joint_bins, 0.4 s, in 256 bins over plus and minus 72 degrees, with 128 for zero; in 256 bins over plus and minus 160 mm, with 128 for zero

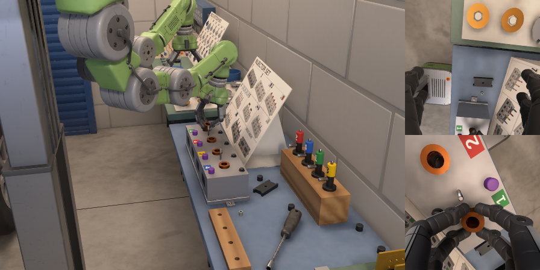R joints -50 31 33 36 147 127 37, 393 261 108, -18 11 -98, -85 48 21, 6, tips 19 -11 145, 18 11 145, -18 12 145, -18 -10 146. L joints 50 -11 91 37 110 159 -115, 357 527 219, 0 0 -100, 100 9 0, 126, tips 18 74 147, 18 -74 147, -18 -74 147, -18 74 147. Torso joints 738. Base. Camera 131 -1096 682, 16 90 -41, 98 -18 -2

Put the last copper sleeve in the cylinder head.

119 124 131 130 111 126 135 0 128 128 128 128 128 128 128 128 128 128 128 128 128 128 128 128 128 128 128 255 128 128 128 128 128 128 128 128 128 128 128 128 128 128 128 128
